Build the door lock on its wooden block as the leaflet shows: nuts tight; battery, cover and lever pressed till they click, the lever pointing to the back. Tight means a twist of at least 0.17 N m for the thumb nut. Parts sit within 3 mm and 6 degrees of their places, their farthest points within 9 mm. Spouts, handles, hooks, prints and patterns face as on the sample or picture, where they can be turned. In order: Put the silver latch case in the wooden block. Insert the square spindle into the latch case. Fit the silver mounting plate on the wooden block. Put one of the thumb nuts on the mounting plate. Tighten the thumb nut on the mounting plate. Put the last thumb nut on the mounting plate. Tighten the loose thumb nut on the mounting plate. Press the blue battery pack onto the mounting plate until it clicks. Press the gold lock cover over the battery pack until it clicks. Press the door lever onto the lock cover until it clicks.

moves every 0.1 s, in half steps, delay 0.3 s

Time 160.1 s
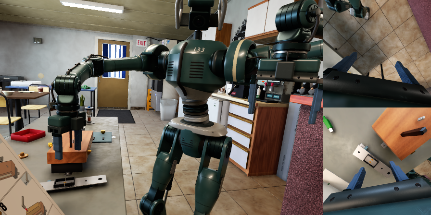C510 R428568396500600500522500597069e421496470 L567520359500600499579499439110e635469390

R505520485499456502500
R504524489499468502500
R501530496500484500500
R501528498500494500500
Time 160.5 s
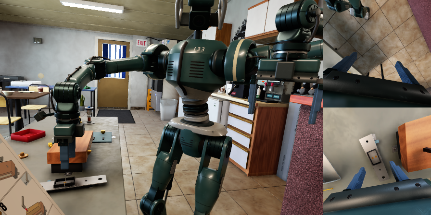C510 R430573392500600500476500597069e425499465 L567520359500600499579499438110e635469390

R500514500
hold
R500500500500500500500
hold
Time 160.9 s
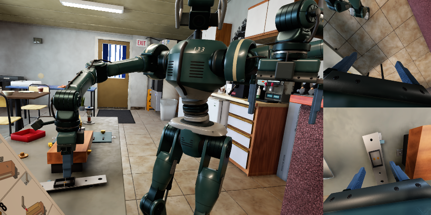C510 R430578390500600500465500594069e428502463 L567520359500600499579499438110e635469390

R500500500
R500506500500500500482
R500520500
R502532501501500498500
R502536501
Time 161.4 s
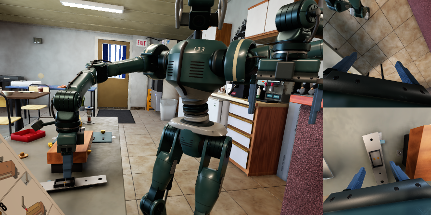C510 R430578391500600500465500594069e428502463 L567520359500600499579499438110e635469390

R503534499
R500528500
R500518500
R500508500
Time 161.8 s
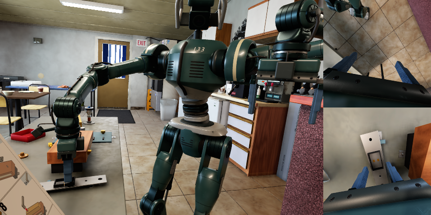C510 R431584391500600500465500594051e430506462 L567520359500600499579499438110e635469390

hold
R500500500
R500500500500500500460
R500500500500500500460
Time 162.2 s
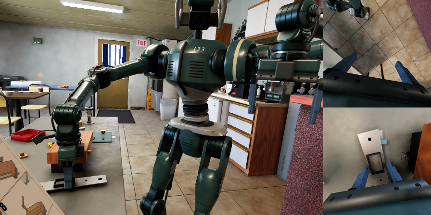C510 R431588391500600500465500594051e431508461 L567520359500600499579499438110e635469390

R500500500500500500460
R500500500500500500460
R500500500500500500464
hold
hold
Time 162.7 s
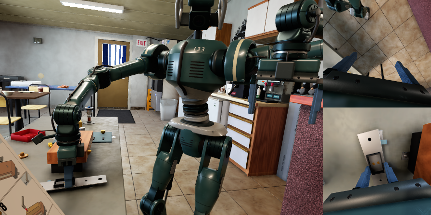C510 R431588391500600500465500594036e431508461 L567520359500600499579499438110e635469390

hold
R500480500e492484504
R500456500e485470501
R499426497e479454506
R500406500
R500394500
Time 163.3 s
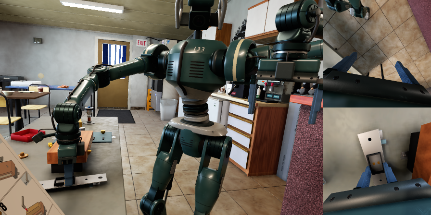C510 R431586391500600500465500593035e430507462 L567520359500600499579499438110e635469390

R499394504500502500500
R497396509500510500500
R494404519500518500500
R489430532501528498500e476464534
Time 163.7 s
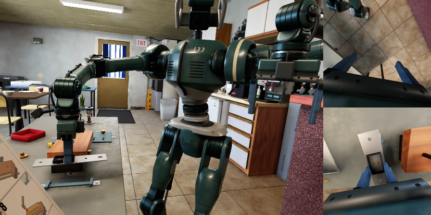C510 R430566391500600500465500594035e426497464 L567520359500600499579499438110e635469390

R486458542501538498500e473472542
R483484549500544500500
R482498553502548501500
R479500554502550501500
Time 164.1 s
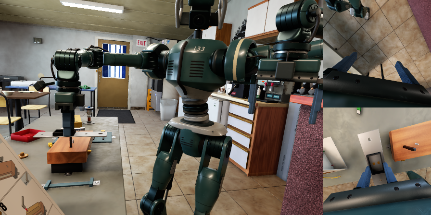C510 R429548396500600500481500598035e421488470 L567520359500600499579499438110e635469390

R481500555501550498500
R481502555501550498500
R481502555500550500500e480494552
R481500555500550500500
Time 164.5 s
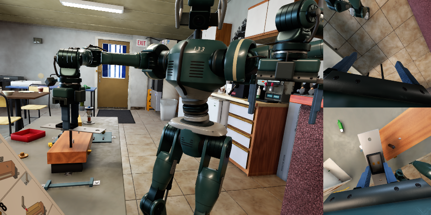C510 R425548407500600500516500599035e415486480 L567520359500600499579499438110e635469390

R481500555500550500500
R479500554500550500500
R479500554502548501500
R481500555503548499500
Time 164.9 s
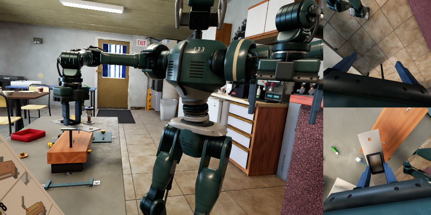C510 R421548419500600499552501586035e411485492 L567520359500600499579499438110e635469390

R481502555501550498500
R481502555500550500500
R482500553500548500500e497494552
R485500544500540500500
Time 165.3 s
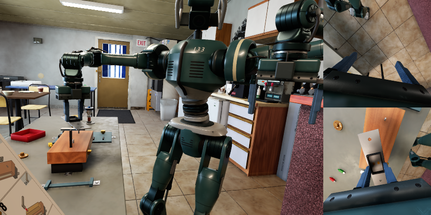C510 R417549431500600500579500561035e410486504 L567520359500600499579499439110e635469390

R488502536500534500500
R492508525500522500500
R495512515500512500500
R498508506502506501500
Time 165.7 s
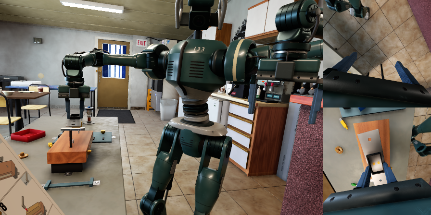C510 R413549442500600499595500532035e410485516 L567520359500600499579499439110e635469390

R499502502
R500498500500500500500
hold
R500500500
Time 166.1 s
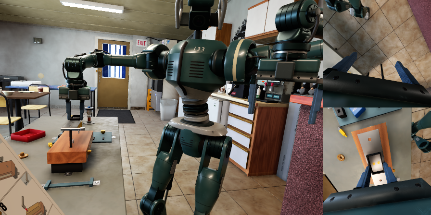C510 R412551444500600500597500523035e410486519 L567520359500600499579499438110e635469390

R500506500
R500514500
R500520500
R500524500
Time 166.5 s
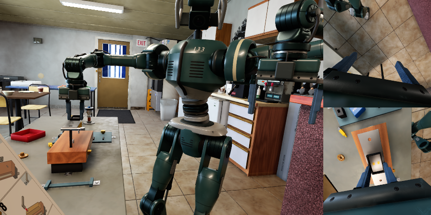C510 R412551445500600500597500523035e410486519 L567520359500600499579499438110e635469390

R500530500
R500534500
R500538500
R500538500
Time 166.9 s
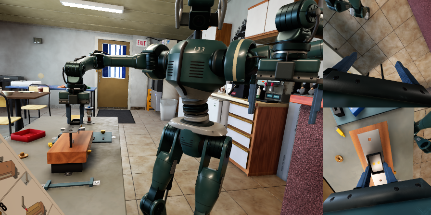C510 R412556445500600500597500524035e410488519 L567520359500600499579499438110e635469390

R502530501
R500520500
R500514500
R500512500
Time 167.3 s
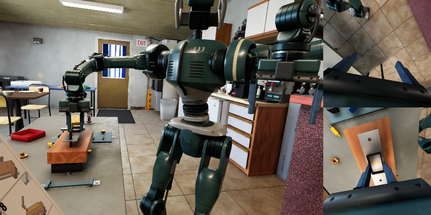C510 R412565445500600500597500524035e410491518 L567520359500600499579499438110e635469390

R500512500
R500512500
R500512500e499498496
R500512500
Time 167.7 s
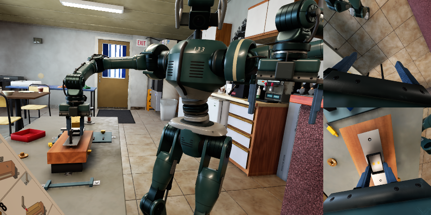C510 R412568444500600500597500524035e410492517 L567520359500600499579499438110e635469390

hold
hold
hold
R502500501500500500514
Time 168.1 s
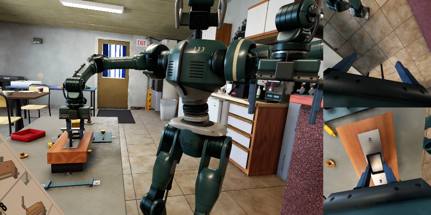C510 R412571444500600500597500523035e410492516 L567520359500600499579499438110e635469390

hold
R500500500
hold
hold
hold
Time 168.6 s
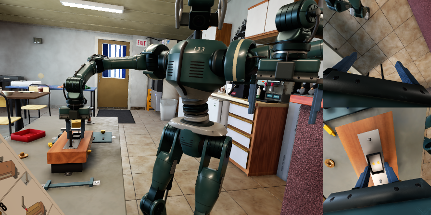C510 R412571444500600499597500524045e410492516 L567520359500600499579499438110e635469390

R500490500
R500472500
R500456506500498500500
R501452522500494500500
R503466541500488500500
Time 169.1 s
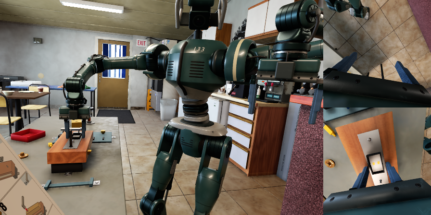C510 R412570444500600500597500524049e410492516 L567520359500600499579499438110e635469390

R503486558500484500500
R504504573500480500509
R506514587500476500500
R507518597501474498500
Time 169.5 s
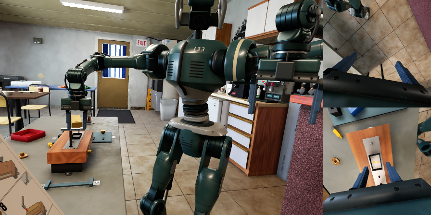C510 R412562449500600499596500528049e411489523 L567520359500600499579499438110e635469390

R507518602501472498500
R507520604500470500500
R507520602500472500500
R507522602500472500500
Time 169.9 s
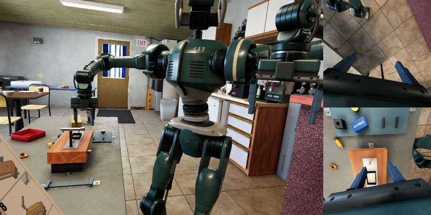C510 R414564467500600499590500544058e415489540 L567520359500600499579499438110e635469390

R507520602500470500500e560484578
R507520604502470501500e565486575
R507520604502472501500e570484566
R506524599500472500500e566478554
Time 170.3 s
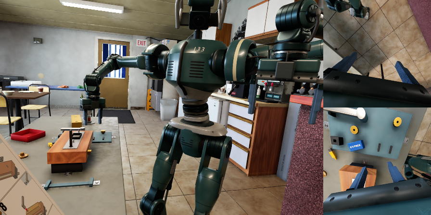C510 R416568489500600499578501562058e427486559 L567520359500600499579499438110e635469390

R504528592500474500500e559478543
R503530571500480500500
R502532537500490500500
R500524513502496501500
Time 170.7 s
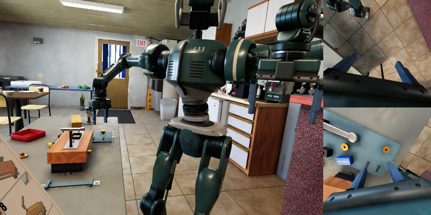C510 R417573511500600499563501577058e442482573 L567520359500600499579499438110e635469390

R499512502
hold
hold
R500514500500496500482
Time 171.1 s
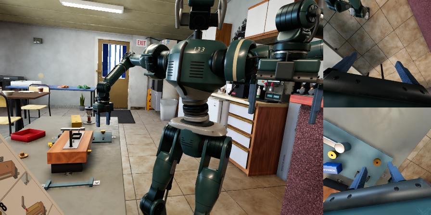C510 R418579521500600499556501583058e446480576 L567520359500600499579499438110e635469390

R500528500500492500500
R500534500
R500534500500496500500
R500530500
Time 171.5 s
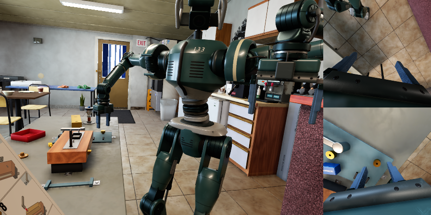C510 R418581521500600500554500584052e445480575 L567520359500600499579499438110e635469390

R500522500
R500514500
hold
hold
